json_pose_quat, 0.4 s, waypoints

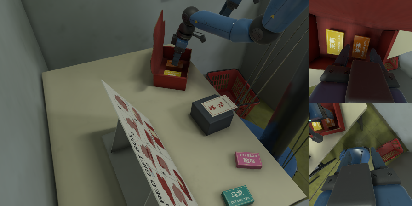R 289 -201 1008, 34 0 -94, 0 -100 0, 61. L 477 -38 856, 22 0 -97, 2 -100 0, 63. Base. Camera 378 922 1537, 14 -68 -72, -98 -21 0
{"right": {"position": [0.289, -0.201, 1.008], "rotation": [0.002, -0.985, 0.001, -0.173], "gripper": 0.061}, "left": {"position": [0.477, -0.038, 0.856], "rotation": [0.001, 0.994, 0.009, 0.113], "gripper": 0.063}, "base": [0.000, 0.000, 0.000]}

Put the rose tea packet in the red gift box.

{"right": {"position": [0.289, -0.200, 1.008]}, "left": {"position": [0.447, 0.013, 0.904], "rotation": [0.006, 0.981, 0.180, 0.076], "gripper": 0.066}}
